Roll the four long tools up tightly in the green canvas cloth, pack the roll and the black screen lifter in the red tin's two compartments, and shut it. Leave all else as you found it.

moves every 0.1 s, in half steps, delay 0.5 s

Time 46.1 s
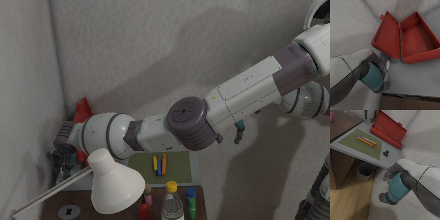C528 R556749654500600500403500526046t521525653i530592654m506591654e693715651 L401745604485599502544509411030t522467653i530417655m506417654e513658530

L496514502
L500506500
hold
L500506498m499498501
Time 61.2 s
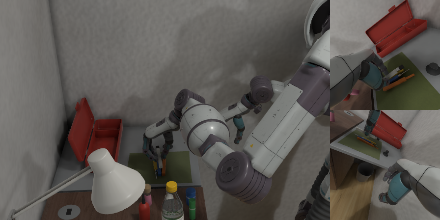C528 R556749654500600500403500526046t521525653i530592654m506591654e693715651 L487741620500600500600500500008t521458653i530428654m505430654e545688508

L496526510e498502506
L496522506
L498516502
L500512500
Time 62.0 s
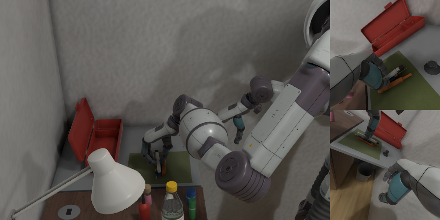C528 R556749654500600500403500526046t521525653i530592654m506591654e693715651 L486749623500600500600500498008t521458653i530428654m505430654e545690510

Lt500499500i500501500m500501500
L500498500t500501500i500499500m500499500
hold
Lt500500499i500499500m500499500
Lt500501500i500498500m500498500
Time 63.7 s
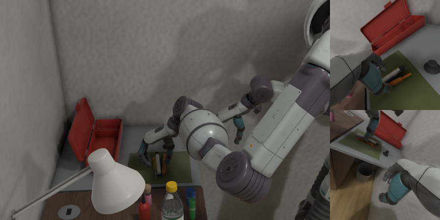C528 R556749654500600500403500526046t521525653i530592654m506591654e693715651 L485749623500600500600500498054t521480653i530405654m505405654e546690510

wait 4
L500498500
hold
hold
hold
L500498500
hold
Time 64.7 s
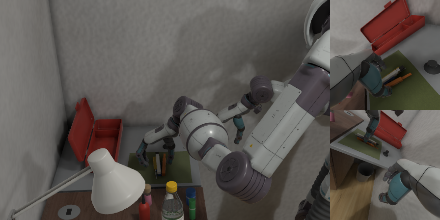C528 R556749654500600500403500526046t521525653i530592654m506591654e693715651 L486749623500600500600500498066t521485653i530399654m505399654e546690510

hold
hold
L502502504
L504506510500498500500
L506512512500496500500
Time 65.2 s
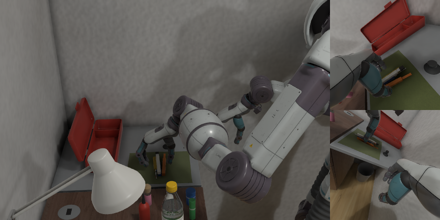C528 R556749654500600500403500526046t521525653i530592654m506591654e693715651 L485748623500600500600500498066t521485653i530399654m505399654e545690510

L504520508
L502520504
L500510502
hold
hold
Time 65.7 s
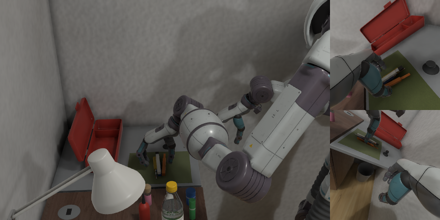C528 R556749654500600500403500526046t521525653i530592654m506591654e693715651 L486750624500600500600500500066t521485653i530399654m505399654e546691512

hold
hold
hold
hold
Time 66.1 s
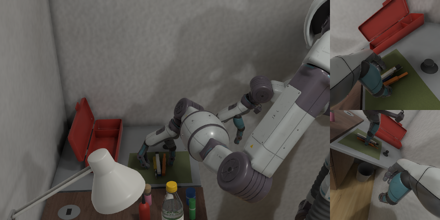C528 R556749654500600500403500526046t521525653i530592654m506591654e693715651 L486752625500600500600500500066t521485653i530399654m505399654e547692513

hold
Lt501497500i500502500m500502500
Lt501493500i500505500m500505500
Lt500490500i500509500m500508500
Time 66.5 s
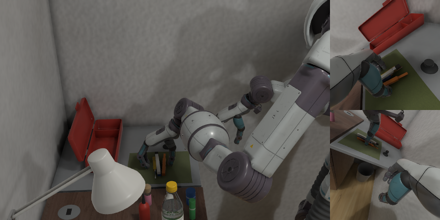C528 R556749654500600500403500526046t521525653i530592654m506591654e693715651 L486752625500600500600500500066t521485653i530399654m505399654e547692513

L502500502t500489500i500510500m500510500
Lt500501500i499500500m501500500
L500500500t500497500i500502500m500501500
Lt500501500m500502500
Lt500496500i500505500m500505500
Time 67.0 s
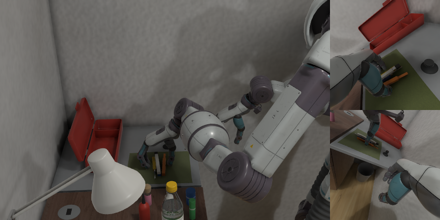C528 R556749654500600500403500526046t521525653i530592654m506591654e693715651 L486752625500600500600500500058t522481653i530403654m505403654e547692513

Lt500496500i500505500m500505500
Lt500498500i500501500m500501500
Lt500494499i500503499m500501499
Lt500491498i500505499m500503499
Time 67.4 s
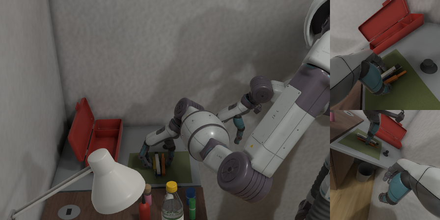C528 R556749654500600500403500526046t521525653i530592654m506591654e693715651 L486752625500600500600500500047t521475653i530408654m506407654e547692513

Lt500501500i500500501m500501500
Lt500501500i500500501
Lt500496500i500503500m500501500
Lt501492499i500505499m500502500
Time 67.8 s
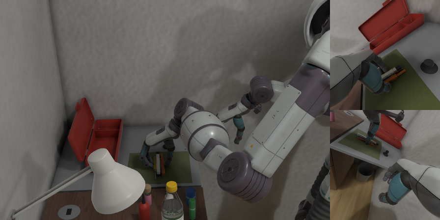C528 R556749654500600500403500526046t521525653i530592654m506591654e693715651 L486752625500600500600500500039t522471653i530413654m506412654e547692513

L502500502t500500501i500500499m500501500
hold
Lt500501500
L502500500i500501500
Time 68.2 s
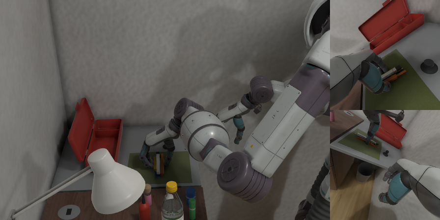C528 R556749654500600500403500526046t521525653i530592654m506591654e693715651 L486752625500600500600500500037t521470653i530413655m506413654e547692513

hold
hold
L500500502
hold
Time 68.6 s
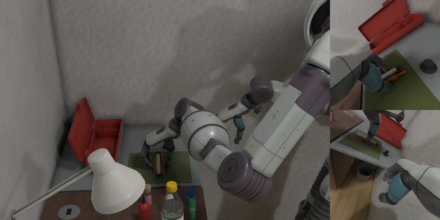C528 R556749654500600500403500526046t521525653i530592654m506591654e693715651 L487752625500600500600500500037t521471654i530413654m506413654e547692513

Lt500499500
Li500500501m500501500
hold
hold
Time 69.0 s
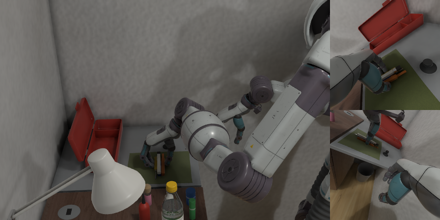C528 R556749654500600500403500526046t521525653i530592654m506591654e693715651 L487752625500600500600500500038t521471653i530413654m506413654e547692513

Lt500498500
Li500501499
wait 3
Lt500502500i500497500m501498500
L500498500t500507500i500492500m501493500
L500496500t500509499i500492500m500491500
L500494500t500506500i500496500m500495500
L500484500t500502500m499499500
L502472498e490490494
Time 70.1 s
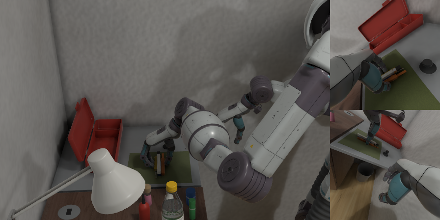C528 R556749654500600500403500526046t521525653i530592654m506591654e693715651 L487752625500600500600500500037t521471653i530413654m506413655e547692514

L506462494500502500500e488484486
L514458484500506498500
L534470466500514498500
L554488446500524496500
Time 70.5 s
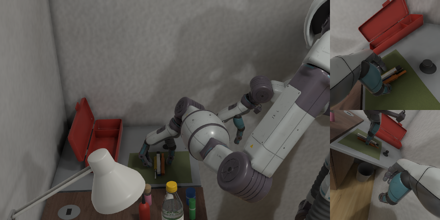C528 R556749654500600500403500526046t521525653i530592654m506591654e693715651 L487750625500600500600500500053t521479653i530406654m506405655e547692513

L569500435498530494500e519464402
L569500429498530496500e519454398
L565506435500528494500
L556510444500526494500
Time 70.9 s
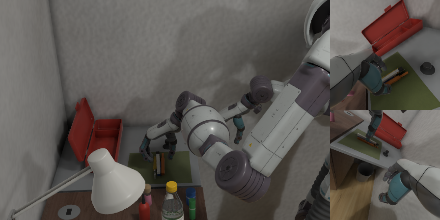C528 R556749655500600500403500526046t521525653i530592654m506591654e693714651 L489743623500600500600500496053t521479653i530406654m505406655e546688507

L540516460500520496500
L524522474500514496500
L512514488
hold
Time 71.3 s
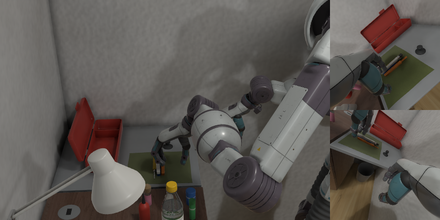C528 R556749654500600500403500526046t521525653i530592654m506591654e693714651 L503742609502600499597498475053t521479653i530406654m505406655e550680486

L502502500
L500502500
hold
L498500504 B499501500
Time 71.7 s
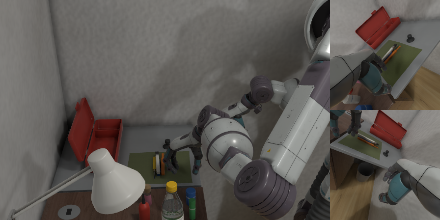C528 R556749654500600500403500526046t521525653i530592654m506591654e693714651 L511746601504600498593495462053t521479653i530406654m505406655e553675478

L496500512 B497503501
L496500518 B495506502
L494500520500502500500 B493508502
L492500524 B492509502
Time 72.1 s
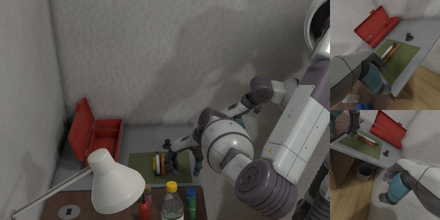C528 R556749654500600500403500526046t521525653i530592654m506591654e693715651 L511746601505600498593495462053t521479653i530406654m505406655e553675478

L490498530 B491509503
L490500532e484510528 B490510503
L492500532 B490510503
L492500530500502500500 B491510503
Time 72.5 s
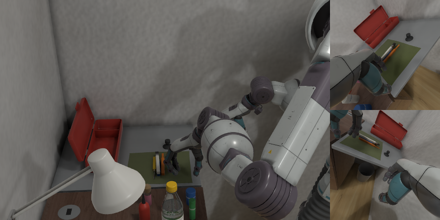C528 R557749651500600500403500525046t521525653i530592654m506591654e694715649 L511746601505600498592495462053t521479653i530406654m505406655e554677478

L492498526 B492509503
L492500524 B493508502
L494500518 B495506501
L496500512 B497504501
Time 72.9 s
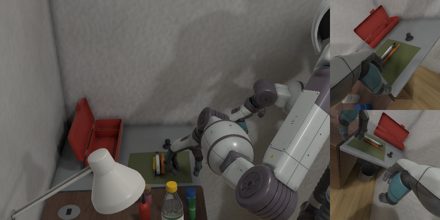C528 R558750645500600500403500525046t521525653i530592654m506591654e696715644 L512746601505600498593495463053t521479653i530406654m505406655e554680478

hold
hold
hold
R488484502500496500500t500506500i500497500m500497500e482502532 L500496500t500496500i500503500m500504500
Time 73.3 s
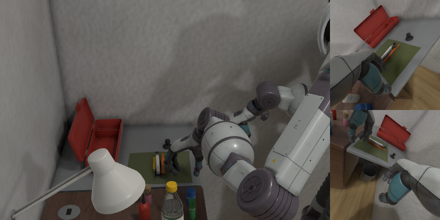C528 R560749640500600500403500524046t521525653i530592654m506591654e697715640 L511746601505600498593494463053t521479653i530406654m505406655e555682477

R472468502500492498500i500495500m500495500e460508548 L500492500t500494500i500505500m500505500
R446462506500488498500e428514545 L498488500m500505500
R422470507498484498500i500499500m499500500e406514549 L500490500t500496500i500505500m500505500
R406480509498482496500t500507499i500497500m500499500e389508565 L500490500t500496500i500505500m500504500
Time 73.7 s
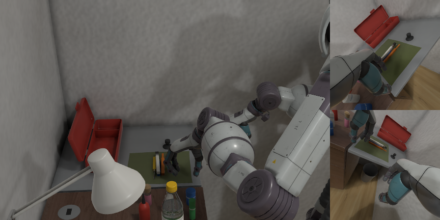C528 R559749640500600500403500524046t521525653i530591654m506591654e697715639 L511746601505600498593494463052t521479653i530406654m505406655e555682477

R398492509500482496500t500500499i500501500m501500500e384504559 L500492500t500500499i499500500m500501500
R394498511500482498500t500503499i500497500m500498500 L500502500t500496499i500502499m500502499
R396500509498482498500t500497500i500499500 L500510498t500499500i500501500m500501500
R402500507498482498500 L500508500t500501500i501500500
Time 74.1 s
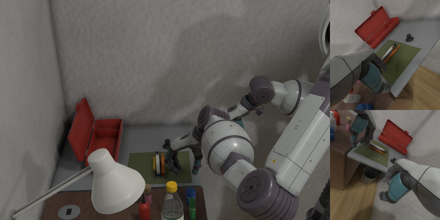C528 R549743641501600500401501515036t521531653i530587654m506587654e683717649 L511744601505600498593495463041t521473653i530411654m505412655e554682477

R416508507498484498500 L500510500t500498500i500502500m500501500
R438516506498488500500 L500510500t501493499i500505499m500503499
R460518504498492502500 L500506500t501492499i500505499
R482512502500496502500 Lt500502501i500499501m500499501
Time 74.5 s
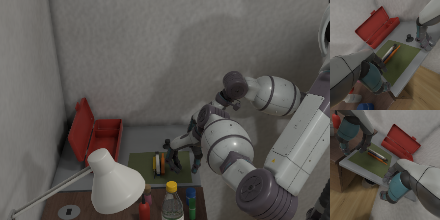C528 R527742643504600501400504502032t522533652i530585655m506586654e658717660 L511744601505600498593495463035t521470653i530414654m506415654e554682477

hold
Li500497501
Lm500499500
hold
